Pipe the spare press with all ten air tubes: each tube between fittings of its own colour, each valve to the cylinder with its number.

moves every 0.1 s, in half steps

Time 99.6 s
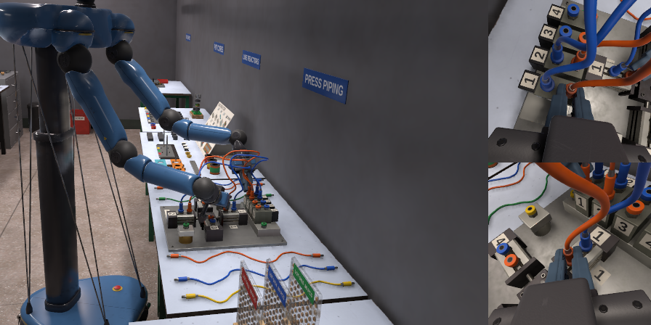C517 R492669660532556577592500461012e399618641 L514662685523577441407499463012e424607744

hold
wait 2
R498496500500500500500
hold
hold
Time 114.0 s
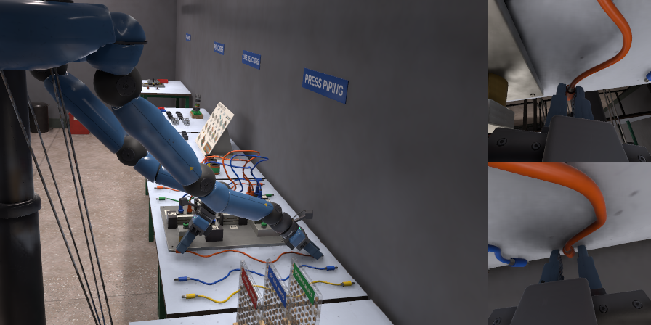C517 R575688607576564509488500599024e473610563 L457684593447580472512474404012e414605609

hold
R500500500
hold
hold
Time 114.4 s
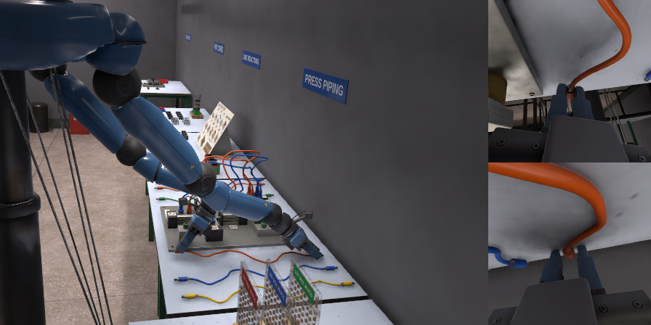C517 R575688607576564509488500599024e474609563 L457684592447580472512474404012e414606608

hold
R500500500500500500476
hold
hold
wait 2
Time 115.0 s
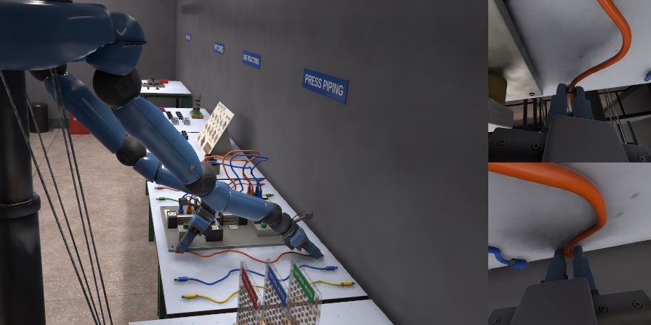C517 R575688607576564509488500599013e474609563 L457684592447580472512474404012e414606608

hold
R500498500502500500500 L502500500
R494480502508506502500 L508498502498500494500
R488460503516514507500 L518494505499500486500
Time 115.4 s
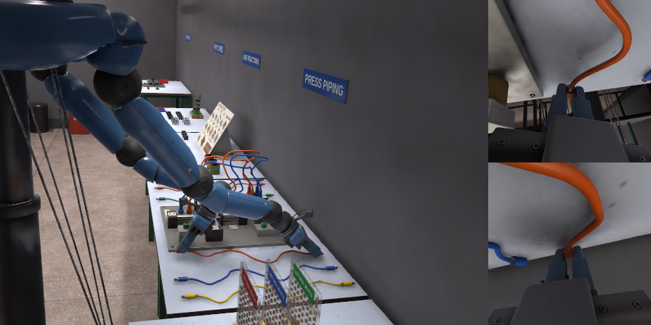C517 R574685607575565509491496600012e471611562 L458684593450582471511473404012e414606609

R481452513531526515500 L534482511497500472500
R479452525547536524500 L547470518496500458500
R472456535553540530500 L543458526498498452500
R464458542553538534500 L535446536500496452500
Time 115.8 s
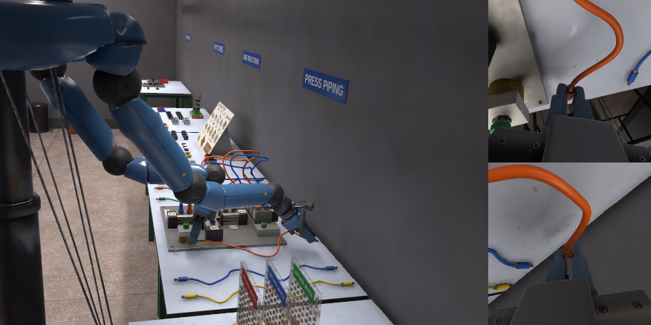C517 R569675614565574515522462590012e467615559 L467676597478593469503469405012e402615611

R454458546552536538500 L522434547504492454500
R444456552550534542500 L511422559508488454500
R438452555546530546500 L499418566508482454500
R434450555540528550500 L491422572508478454500
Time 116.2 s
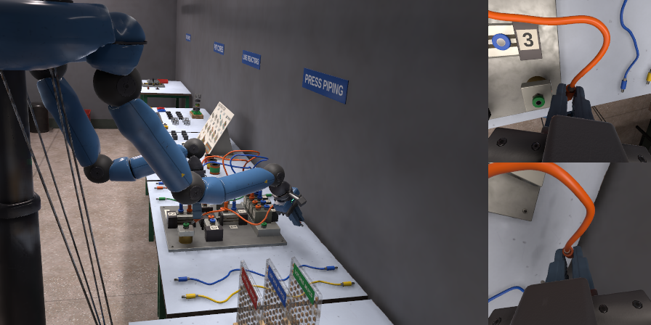C517 R556665625545584531557446562012e466616560 L469659611515595473503473404012e386624613

R432450553536524550500 L489434574508474456500
R430452551532522549500 L493448570508472456500
R432454549528518549500 L497464564510472456500
R434452549526514547500 L502480556514474459500
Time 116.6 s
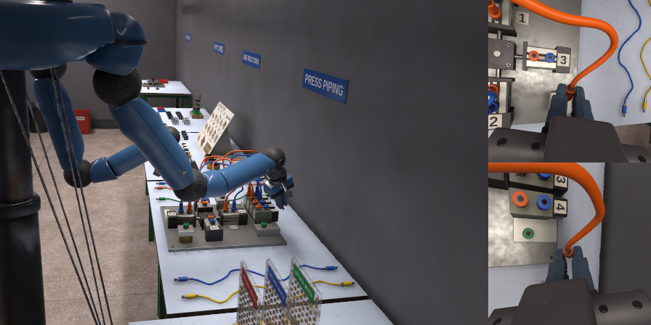C517 R541654637519587546583461539012e467614561 L468649626550585486514476404012e370629613

R438452547524512547500 L504494550520476459500
R440456545520512545500 L504504544526478461500
R442458544516510545500 L500508536532482461500
R444458542514508545500 L495510528536488464500
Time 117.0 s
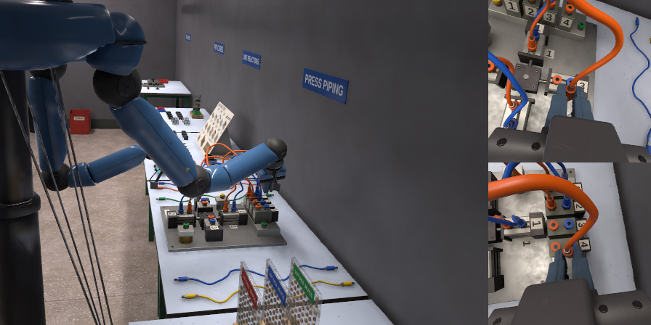C517 R528644647495581559595487527012e469612564 L469650635573567511523490403012e353631609

R454484546510506536500 L509518520531494471500
R464524552507504522500 L537534516521498481500
R478546551504502510500 L551542516510500490500
R488552544 L551540514504500496500
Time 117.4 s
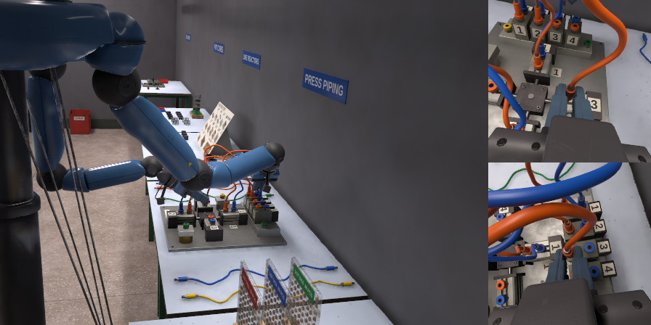C517 R521650658484576562597500525012e470609569 L476657638581555520524500403012e350631608

R495542526 L536534510
R496532508 L512530503
R498522500 L498522498
R498516498 L496516498
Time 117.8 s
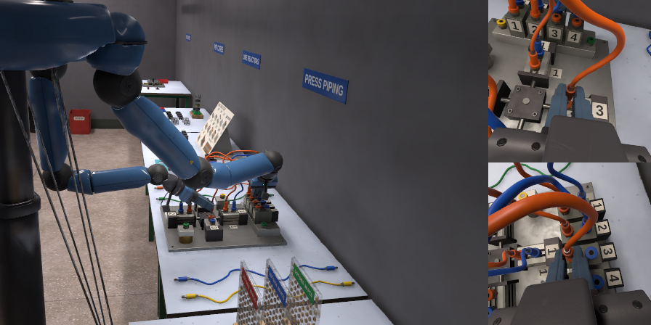C517 R520656661484576562597500525012e470608571 L480663639581555521524500403012e354631609

R500510498 L498510498
L500506500
hold
hold
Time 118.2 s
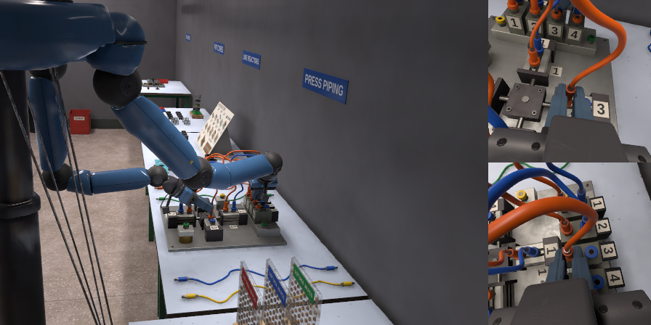C517 R520658661484577562597500524012e470608570 L479664639581555520524500403012e354631609

hold
hold
hold
R498498502
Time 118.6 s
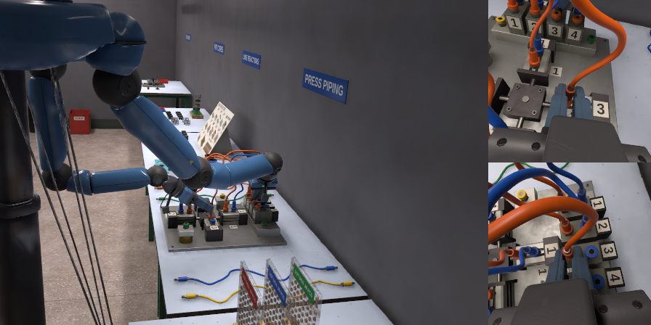C517 R520657661484577562597500524012e470608570 L479664639581555520524500403012e354631609

hold
hold
hold
R500502498 L500502500
R500504498 L498506500
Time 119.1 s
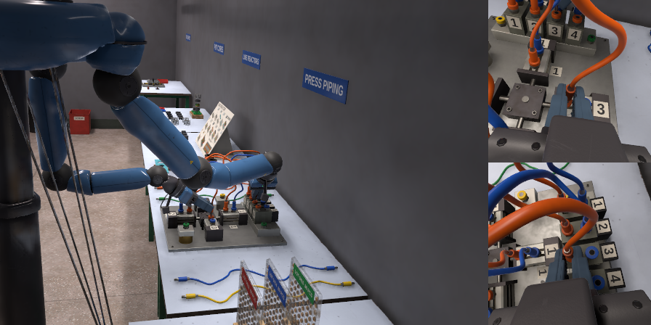C517 R520658661484577562597500524012e470608571 L479665639581555520524500403012e354631609

R500508500 L498508500
R500510500 L500510500500500502500
R500510500 L500510500
R500508500498500500500 L498510500
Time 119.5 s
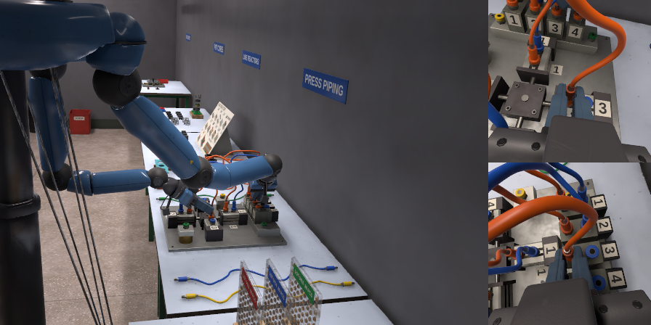C517 R520659661484576563597500525012e470607571 L480666639581555521524501403012e354631609

R500508500 L498510498
L498508500498500504500
hold
hold
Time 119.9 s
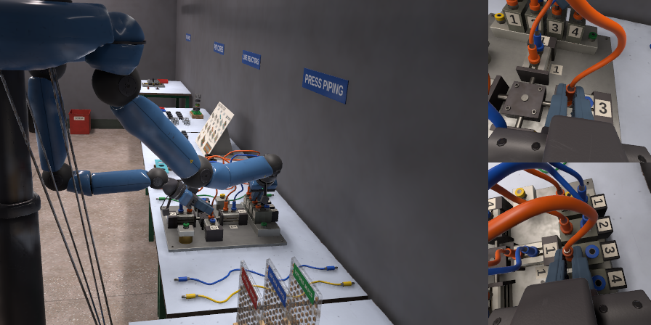C517 R520660661484577562597500525012e470607571 L480666639581555521524500403012e354631609

R500514498 L498516498
R500524498496500500500 L498524498500500504500
R500530498494500500500 L496530500498500506500
R500534498492500500500 L496536500496500510500
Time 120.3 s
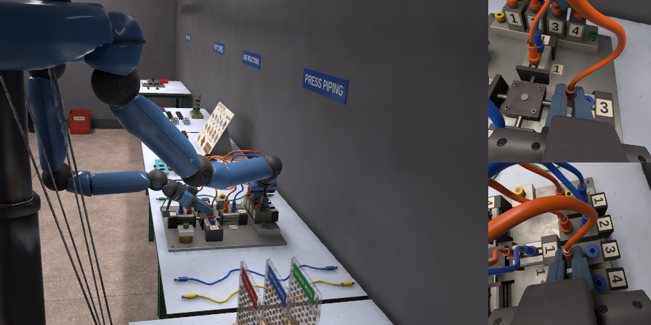C517 R520661661484577562597500525012e471606571 L479667639581554521525501403012e355631609

R500542498492500500500 L496544500495500512500
R500548498490500500500 L496548498495500514500
R500548498 L496550498
hold
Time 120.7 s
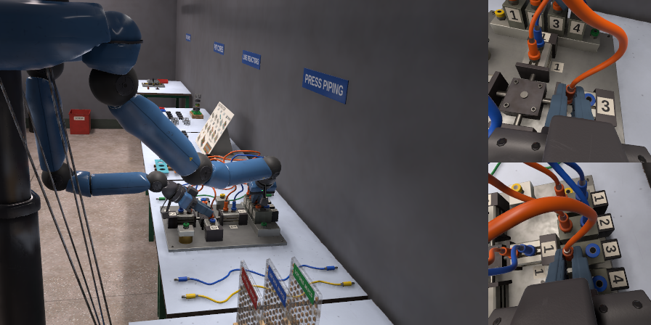C517 R520662661485577562597499525012e471605572 L479669639581554522525501403012e355631609

hold
L498542500
R500532498492500502500 L498534500496502510500
R500518498496500502500 L498520500496502506500
R500506500500500504500 L500508500498502504500
